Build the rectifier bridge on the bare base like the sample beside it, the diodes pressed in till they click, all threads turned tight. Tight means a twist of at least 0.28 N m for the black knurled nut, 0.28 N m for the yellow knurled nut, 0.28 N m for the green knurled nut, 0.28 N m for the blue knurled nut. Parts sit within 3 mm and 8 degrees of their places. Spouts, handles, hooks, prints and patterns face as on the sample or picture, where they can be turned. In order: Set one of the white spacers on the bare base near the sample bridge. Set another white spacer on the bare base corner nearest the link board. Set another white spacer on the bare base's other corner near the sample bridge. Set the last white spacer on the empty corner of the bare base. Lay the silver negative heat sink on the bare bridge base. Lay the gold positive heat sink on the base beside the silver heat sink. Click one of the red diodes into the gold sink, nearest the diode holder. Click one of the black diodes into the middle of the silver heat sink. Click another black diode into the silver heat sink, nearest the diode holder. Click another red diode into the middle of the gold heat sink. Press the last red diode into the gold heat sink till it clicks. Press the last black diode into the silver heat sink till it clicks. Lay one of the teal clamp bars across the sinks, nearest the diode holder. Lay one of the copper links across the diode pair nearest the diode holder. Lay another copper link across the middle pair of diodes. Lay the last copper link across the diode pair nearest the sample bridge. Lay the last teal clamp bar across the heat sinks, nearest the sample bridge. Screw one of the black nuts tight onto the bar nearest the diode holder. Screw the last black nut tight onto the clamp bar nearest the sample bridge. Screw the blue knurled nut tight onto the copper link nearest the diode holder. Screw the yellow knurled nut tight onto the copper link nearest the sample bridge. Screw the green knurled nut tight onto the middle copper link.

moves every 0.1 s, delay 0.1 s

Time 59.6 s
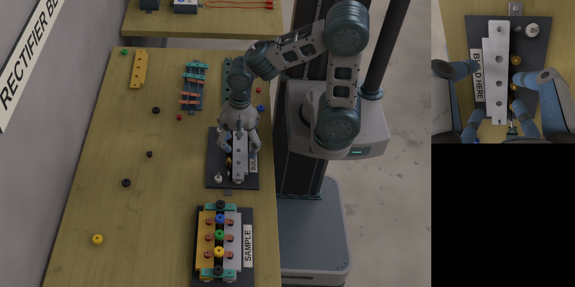C548 R519759488499600500431500572081t500436657i535500658m500535657r436500657e577653475

R477491528
R472497533
R470499535
R470500536
R469500537501499500500
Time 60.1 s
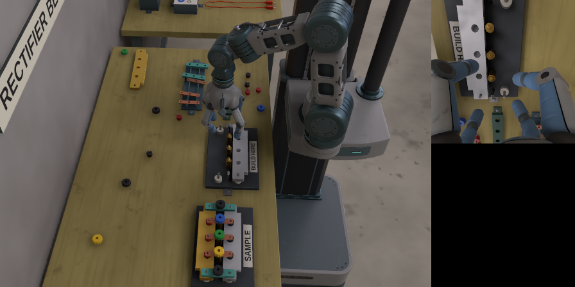C548 R505755504500600499431501572081t500436657i535500658m500535657r436500657e561655481

R470500536
R470500536
R470500536
R470500537
R469500536
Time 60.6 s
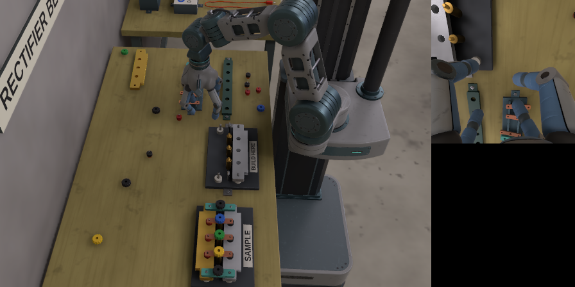C548 R489755524501600500430501571081t500436657i535500658m500535657r436500657e543659493

R469500536
R470500536e472515524
R470500536
R470500536
R469500537
